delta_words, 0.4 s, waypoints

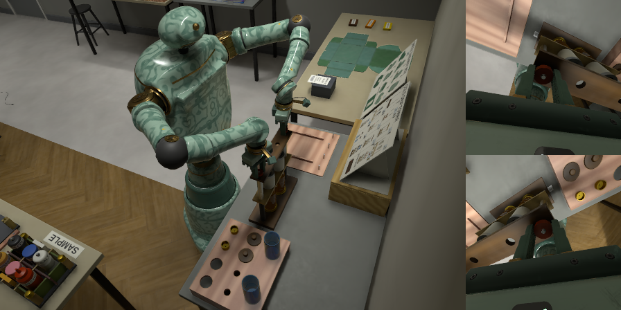R -7 903 780, 0 100 0, -70 0 -72, 28. L 109 906 1002, 0 100 0, -31 0 -95, 28. Base. Camera 1234, -8 72 69, 99 11 0

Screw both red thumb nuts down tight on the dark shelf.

R right 0 cw 55 close 28 L right 0 cw 55 close 28 B500500500
